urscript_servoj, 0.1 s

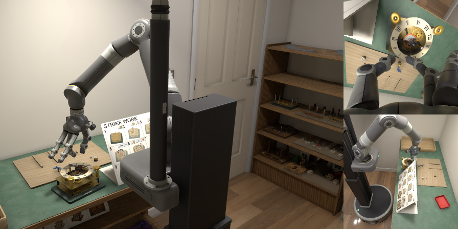R joints 20 36 46 114 -45 51 -78, 525 160 165, -1 6 -100, -31 95 6, 27, tips 0 -26 176, 30 123 159, 0 24 178, -30 122 159. Torso joints 850. Base. Camera -746 699 842, 71 -61 -35, -65 -76 3
servoj([0.3539, 0.6235, 0.7983, 1.9865, -0.7901, 0.8861, -1.3596])
rq_move(210)
set_thumb([0.000, -0.026, 0.176])
set_index([0.030, 0.123, 0.159])
set_middle([0.000, 0.024, 0.178])
set_ring([-0.030, 0.122, 0.159])
set_torso([0.850])
set_base([0.000, 0.000, 0.0000])

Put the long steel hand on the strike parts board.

servoj([0.3441, 0.6130, 0.8404, 2.0434, -0.8013, 0.8700, -1.4286])
set_thumb([0.000, -0.027, 0.176])
set_index([0.030, 0.125, 0.156])
set_ring([-0.030, 0.126, 0.156])
set_base([0.000, 0.000, 0.0003])
